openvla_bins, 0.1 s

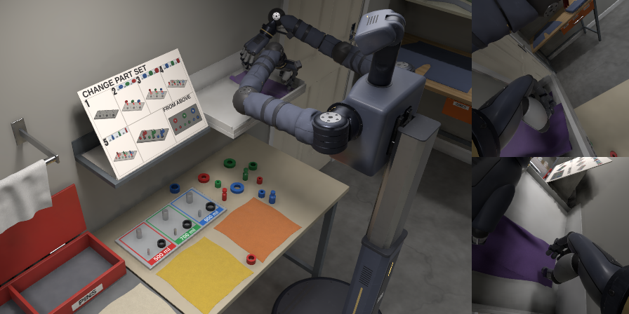R 76 -382 2096, -13 73 68, -73 39 -56, 27, tips 15 26 124, 21 68 126, 4 68 125, -13 68 121, -28 70 109. L 216 -287 2036, -3 78 63, -65 47 -60, 1, tips 21 -44 80, 18 -48 124, 4 -72 111, -10 -40 66, -22 -38 59. Base. Camera 1431, 4 -79 -62

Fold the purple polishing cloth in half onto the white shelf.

128 128 128 128 128 128 71 128 128 128 128 128 128 128 128 128 128 128 128 128 128 128 128 130 129 128 128 128 5 128 128 128 128 128 128 128 127 129 128 128 128 128 128 128 128 128 128
